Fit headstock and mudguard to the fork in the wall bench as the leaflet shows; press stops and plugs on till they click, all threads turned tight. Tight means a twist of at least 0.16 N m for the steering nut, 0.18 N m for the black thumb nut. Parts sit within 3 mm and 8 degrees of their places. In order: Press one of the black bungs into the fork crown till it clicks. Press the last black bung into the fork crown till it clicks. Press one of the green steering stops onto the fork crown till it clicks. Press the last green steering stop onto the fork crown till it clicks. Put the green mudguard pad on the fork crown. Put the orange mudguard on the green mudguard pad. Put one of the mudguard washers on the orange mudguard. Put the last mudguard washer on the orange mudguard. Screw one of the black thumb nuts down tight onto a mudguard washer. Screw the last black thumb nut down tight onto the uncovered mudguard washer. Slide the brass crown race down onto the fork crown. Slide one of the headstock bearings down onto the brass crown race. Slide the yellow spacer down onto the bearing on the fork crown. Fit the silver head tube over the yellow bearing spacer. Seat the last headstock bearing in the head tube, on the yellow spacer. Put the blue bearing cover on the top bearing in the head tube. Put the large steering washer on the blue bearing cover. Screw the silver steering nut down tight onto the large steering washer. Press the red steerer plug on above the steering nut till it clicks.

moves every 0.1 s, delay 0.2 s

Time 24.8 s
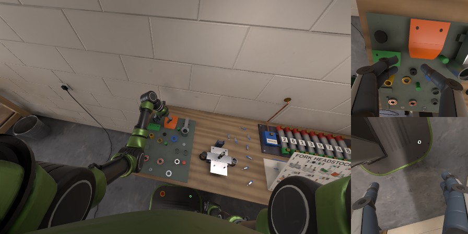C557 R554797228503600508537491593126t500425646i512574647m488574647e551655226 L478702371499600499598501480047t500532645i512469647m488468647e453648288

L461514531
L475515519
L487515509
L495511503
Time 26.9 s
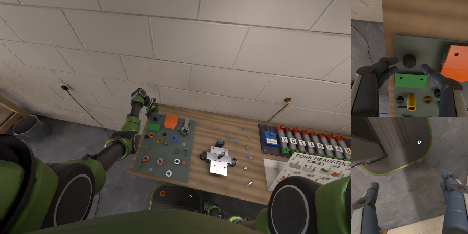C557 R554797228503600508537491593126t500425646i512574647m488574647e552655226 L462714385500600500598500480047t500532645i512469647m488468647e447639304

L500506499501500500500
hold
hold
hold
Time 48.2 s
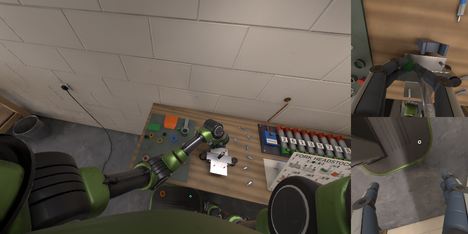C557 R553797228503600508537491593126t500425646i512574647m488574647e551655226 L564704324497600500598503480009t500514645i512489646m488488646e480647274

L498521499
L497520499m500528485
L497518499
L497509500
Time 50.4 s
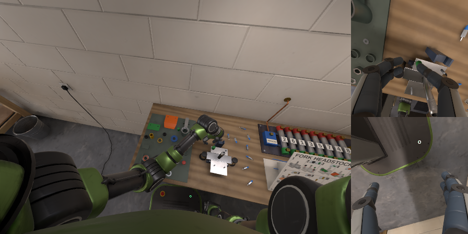C557 R553797228503600508537491593126t500425646i512574647m488574647e551655226 L555696331498600500600502504029t500524645i512478646m488478646e475649273

L448496534501474500500
L448499534501474500500
L448502534501475500500
L448505534501475500500
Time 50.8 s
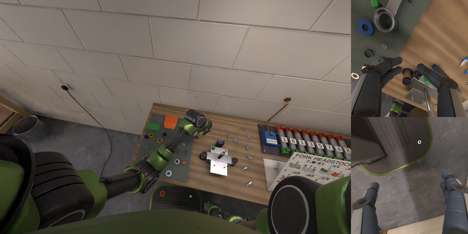C557 R553797228503600508537491593126t500425646i512574647m488574647e551655226 L540694341499600499595502531030t500524645i512477647m488477647e468652272

L449508533501475500500
L449511533501474500500
L451516532501474500500
L453522530501475500500
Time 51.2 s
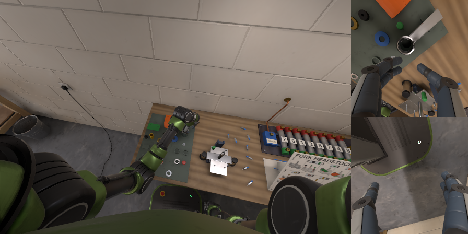C557 R553797228503600508537491593126t500425646i512574647m488574647e551655226 L526695350499600499585501552030t500524645i512477647m488477647e463653271

L462527525501477500500
L471530518501480500500
L483527510501486500500
L491522504
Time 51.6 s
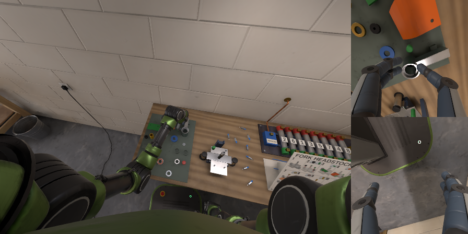C557 R553797228503600508537491593126t500425646i512574647m488574647e551655226 L512701360500600499569501573030t500524645i512477647m488477647e460653271

L496515501
hold
L499504499
hold
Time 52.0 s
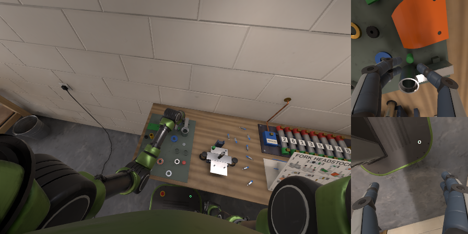C557 R553797228503600508537491593126t500425646i512574647m488574647e551655226 L507709363500600500559500581030t500524645i512477647m488477647e459653271

hold
L500500499
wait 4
L500506499
L500513500500501500500
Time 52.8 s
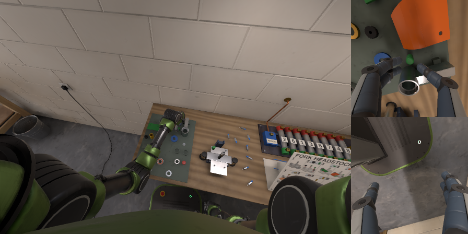C557 R553797228503600508537491593126t500425646i512574647m488574647e551655226 L507710363500600500559500581030t500524645i512477647m488477647e459653271

L500519500
L500520500
L500516500
L500511499
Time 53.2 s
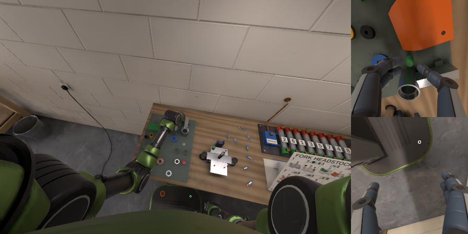C557 R553797228503600508537491593126t500425646i512574647m488574647e551655226 L507714363500600500560500580030t500524645i512477647m488477647e459653271

hold
hold
hold
L499500499
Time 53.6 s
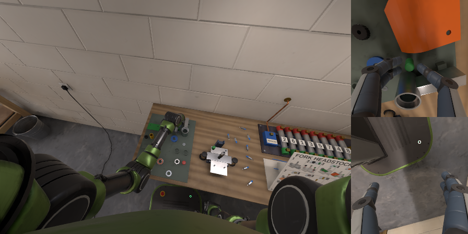C557 R553797228503600508537491593126t500425646i512574647m488574647e551655226 L508717363500600500560500580030t500524645i512477647m488477647e459653272

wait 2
Lt500496500i500505500m500505500
hold
Lt500496500i500505500m500505500
Lt500496500i500505500m500505500
Lt500496500i500505500m500505500
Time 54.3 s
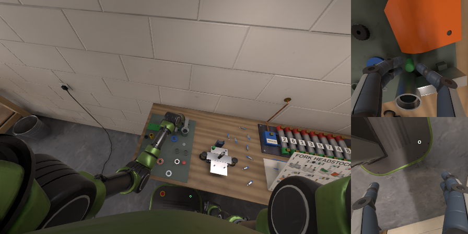C557 R553797228503600508537491593126t500425646i512574647m488574647e551655226 L507717363500600500560500580025t500522645i512480647m488480647e459653272

Lt500496500i500505500m500505500
Lt500496500i500505500m500505500
Lt500496500i500505500m500505500
Lt500501500i500505500m500501500
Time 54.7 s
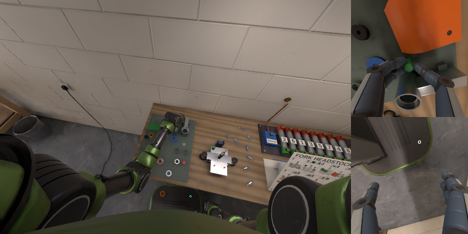C557 R553797228503600508537491593126t500425646i512574647m488574647e551655226 L507717363500600500560500580015t500517645i512485647m488485647e459653272

Lt500498499i500502499m500502499
Lt500492497i500505497m500506497
Lt500487495i500507496m500508496
L500497499t500490497i500506498m500506498
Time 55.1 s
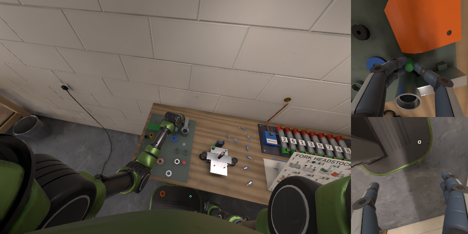C557 R553797228503600508537491593126t500425646i512574647m488574647e551655226 L507717363500600500560500580013t500517646i512488647m488487647e459653272

L500492499t500492497i500506498m500506498
L500482499m500507498
L500470499t500492497i500508497
L502457498
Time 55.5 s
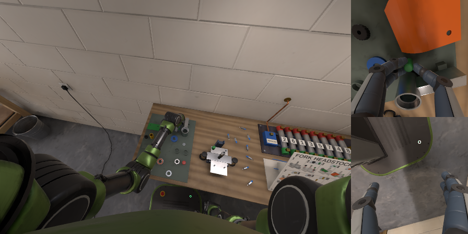C557 R553797228503600508537491593126t500425646i512574647m488574647e551655226 L507717363500600500560500580010t500515645i512487647m488487646e459653272

L505447496m500508497
L515446491500504500500
L528453483500511500500t500491497
L542464475500518501500t500490496i500509496
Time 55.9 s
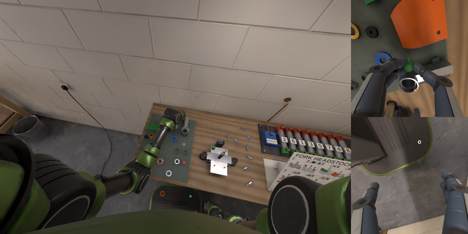C557 R553797228503600508537491593126t500425646i512574647m488574647e551655226 L508706363500600500560500580010t500515645i512488647m488488647e459653271

L551474469499522501500m500509496
L556482467499524501500
L558488466499524501500
L558492465499525500500t500489496
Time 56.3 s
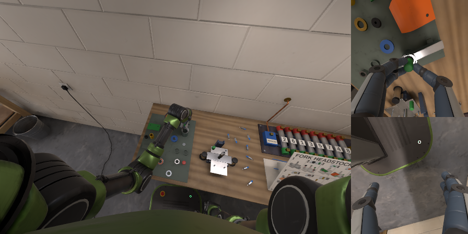C557 R554797228503600508537491593126t500425646i512574647m488574647e551655226 L518694357499600500571500571010t500515645i512488646m488488646e462653272

L558494465499525500500
L558496465499525500500
L559498465500525500500
L559500465500525501500
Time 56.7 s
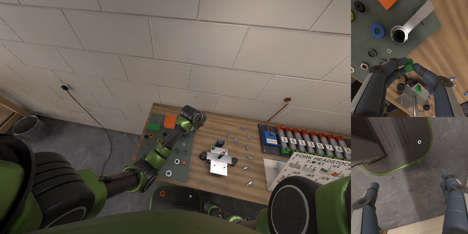C557 R553797228503600508537491593126t500425646i512574647m488574647e551655226 L536691347498600500587502550010t500515645i512488646m488488646e468651273

L559501465500525500500
L558502465499525500500
L558504465499524500500
L558506465499524500500
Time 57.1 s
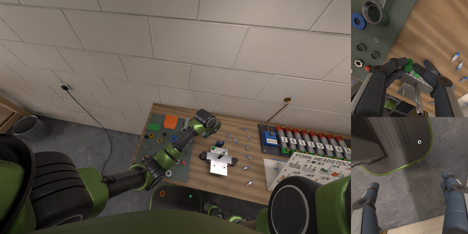C557 R553797228503600508537491593126t500425646i512574647m488574647e551655226 L554691337497600500597503526010t500515645i512488646m488488646e476649275

L558509465500524500500
L553512468500523500500
L544516473500521500500
L531517480500516500500
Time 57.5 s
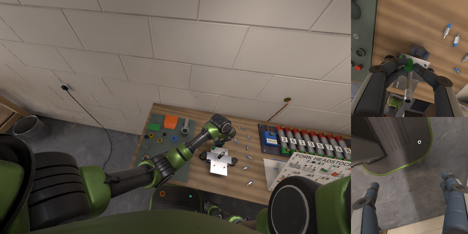C557 R553797228503600508537491593126t500425646i512574647m488574647e551655226 L572693327496600500600504500010t500515645i512488646m488488646e486644276

L517517488
L507514494
L502510498
L500506499
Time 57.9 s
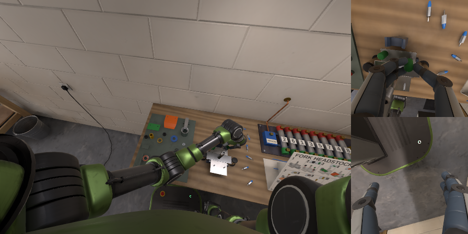C557 R553797228503600508537491593126t500425646i512574647m488574647e551655226 L583697320495600501598505482010t500515645i512488646m488488646e495639278

hold
hold
L499500499
hold
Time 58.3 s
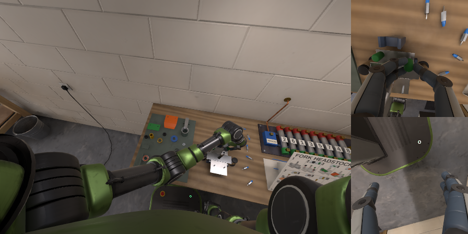C557 R553797228503600508537491593126t500425646i512574647m488574647e551655226 L585700319496600501598504480010t500515645i512488646m488488646e496638278

hold
L497501500499500499500
L497504500498500498500
L497506500
L498507500
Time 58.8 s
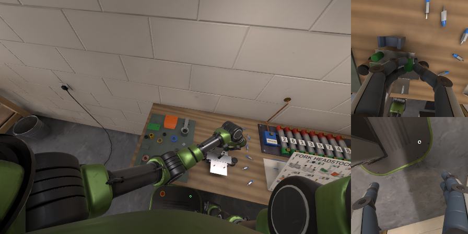C557 R553797228503600508537491593126t500425646i512574647m488574647e551655226 L584701319496600501598504480010t500515645i512488646m488488646e496638278

L499505500
L499503499
hold
hold
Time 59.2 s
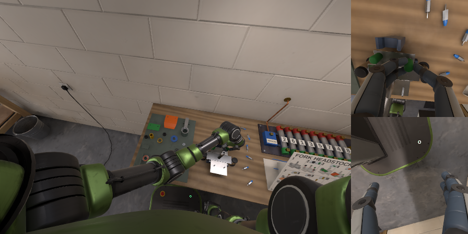C557 R553797228503600508537491593126t500425646i512574647m488574647e551655226 L584703320498600499598502480010t500514645i512488646m488488646e495639278

L500502499
L501502499499500500500
L501502500
L499500501
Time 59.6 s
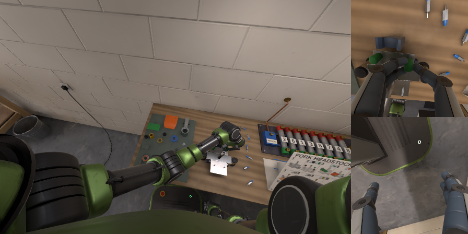C557 R553797228503600508537491593126t500425646i512574647m488574647e551655226 L584703320498600499598502480010t500514645i512488646m488488646e495638278

hold
L496499500
L496499498
L497499497
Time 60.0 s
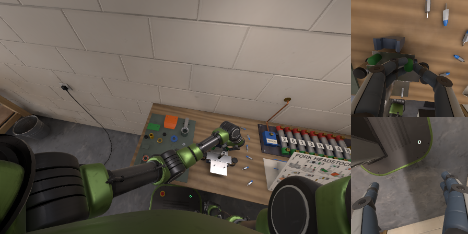C557 R553797228503600508537491593126t500425646i512574647m488574647e551655226 L585704320498600498598502480010t500514645i512488646m488488646e496638279

L498499497
L499499497
L500499498
L500499499
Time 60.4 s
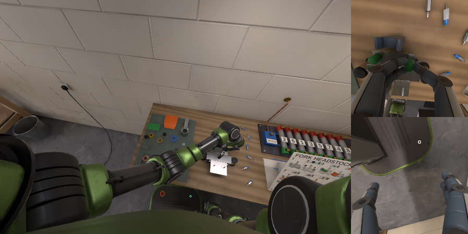C557 R553797228503600508537491593126t500425646i512574647m488574647e551655226 L584704320498600499598502480010t500514645i512488646m488488646e495638278

L499499500
hold
hold
L499505499t500480490i500517493m500516493
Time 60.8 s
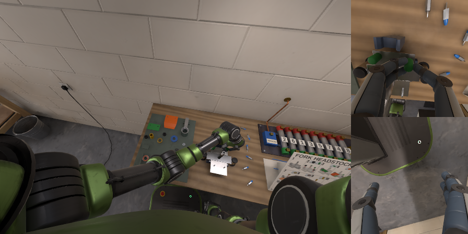C557 R553797228503600508537491593126t500425646i512574647m488574647e551655226 L584703320498600499598502480010t500514645i512488646m488488646e495638278

L499511499t500469481i500526487m500525487
L499518499t500466478i500528485m500528485
L499522499t500468479i500529484
L498523499m500528485
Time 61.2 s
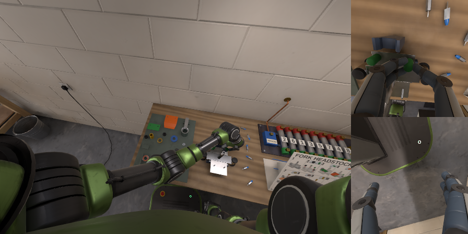C557 R553797228503600508537491593126t500425646i512574647m488574647e551655226 L584705320498600499598502480007t500513643i512488646m488488646e495638279

L498522499t500469480
L497522499t500469480i500528485
L497519499
L497511499
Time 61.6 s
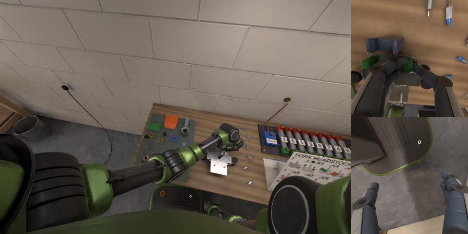C557 R554797229504600508537491593126t500425646i512574647m488574647e552656228 L586708321498600499598502480007t500512643i512489645m488489645e498637281

L497502499
L497500499
hold
hold
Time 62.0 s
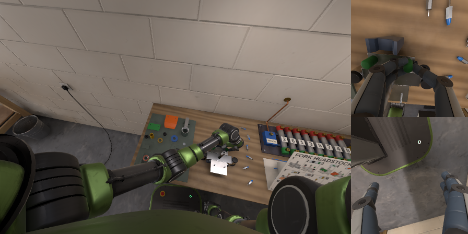C557 R554797229503600508537491593126t500425646i512574647m488574647e552656227 L585708320498600499598502480007t500512643i512489645m488489645e497637280

L497501499
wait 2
Lt500475486i500521490m500521490
L498499499t500491496i500508497m500508497
L498497499t500501500i500499500m500499500
L497494499t500502500i500498500m500498500
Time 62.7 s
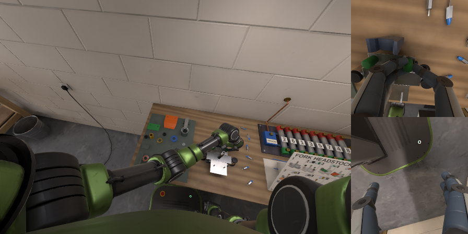C557 R553797228503600508537491593126t500425646i512574647m488574647e551655226 L585708320497600499598502480007t500513643i512489645m488489645e496637279

L493485499t500502500i500497500m500496500
L484477500t500502500i500496500m500495500
L466472502t500513501i500485501m500485501
L447474505t500525501i500477501m500478501
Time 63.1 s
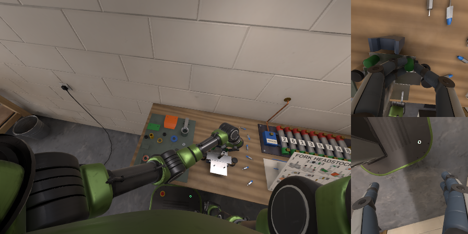C557 R553797228503600508537491593126t500425646i512574647m488574647e551655226 L584707320497600498598502480013t500517644i512487646m488487645e495638279

L433479508t500530501i500471501m500472501
L427484510t500530500i500470500m500470500
L424488512500500500500t500521500i500476500m500475500
L423491514t500512500
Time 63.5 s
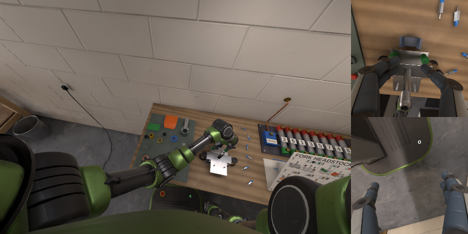C557 R553797228503600508537491593126t500425646i512574647m488574647e551655226 L572699321498600499598501480054t500538645i512467647m488467647e485645275

L423494516
L424496517
L425498520
L425499522500500500500i500499500
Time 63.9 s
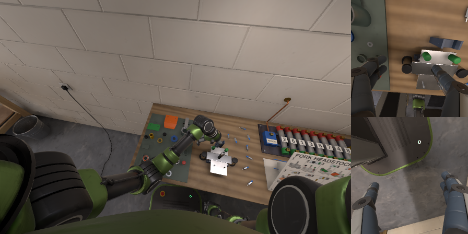C557 R553797228503600508537491593126t500425646i512574647m488574647e551655226 L552696325499600499598501480096t500558645i512445647m488444647e470651270

L426501525
L427502526
L428503529
L429504531
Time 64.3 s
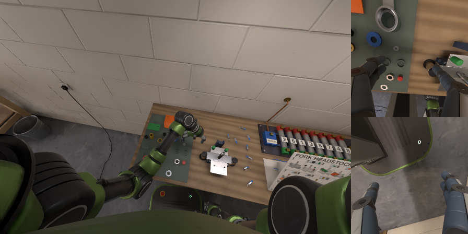C557 R553797228503600508537491593126t500425646i512574647m488574647e551655226 L526695332499600499598501480098t500558645i512443647m488443647e461654267

L430505533501500500500
L431507535
L433508537
L434509539
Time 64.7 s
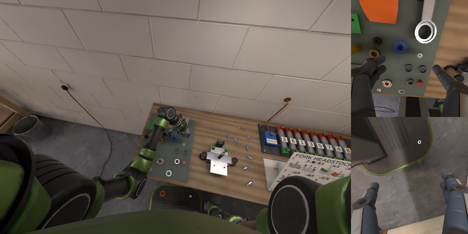C557 R553797228503600508537491593126t500425646i512574647m488574647e551655226 L505696341500600499598500480098t500558645i512443647m488443647e455655267

L436511541
L437513542
L439516543
L442520542
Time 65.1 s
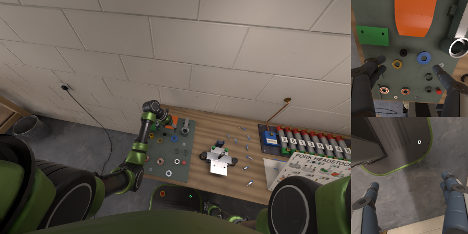C557 R554797228503600508537491593126t500425646i512574647m488574647e551655226 L487699352500600499598500480098t500558645i512443647m488443647e452654273

L452524535501500500500
L464526527
L479524516
L489519507
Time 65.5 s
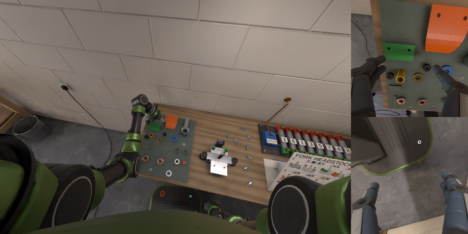C557 R554797228503600508537491593126t500425646i512574647m488574647e552655226 L467705366500600499598500480098t500558645i512443647m488443647e449650284

L497513502
L499508500
hold
hold
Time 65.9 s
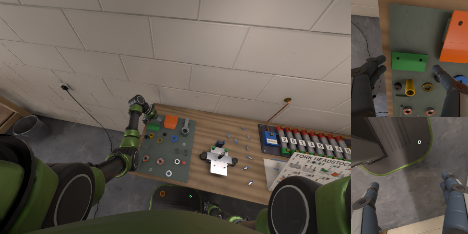C557 R554797228503600508537491593126t500425646i512574647m488574647e552655226 L462712370500600500598500480098t500558645i512443647m488443647e447648288

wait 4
L501499499
hold
L501500499
L501500499
hold
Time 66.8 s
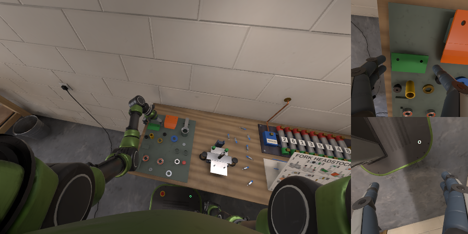C557 R554797228503600508537491593126t500425646i512574647m488574647e552655226 L462713370500600500598500480098t500558645i512443647m488443647e447648288

hold
L500505497
L499512496
L499517496
L499519497
L500515499
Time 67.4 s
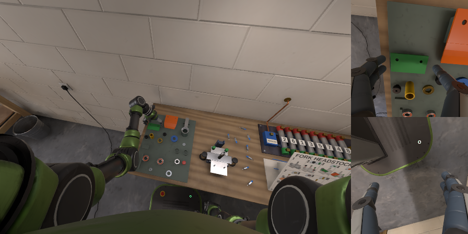C557 R554797228503600508537491593126t500425646i512574647m488574647e552655226 L462714370500600500598500480098t500558645i512443647m488443647e447648288

L500510499
L500505499
L500502499
hold
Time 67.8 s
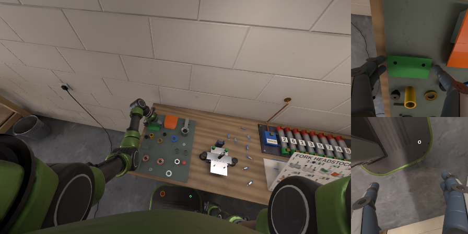C557 R554797228503600508537491593126t500425646i512574647m488574647e552655226 L462720370500600500598500480098t500558645i512443647m488443647e447648288

hold
hold
Lt500495500i500504500m500505500
hold
Lt500495500m500505500
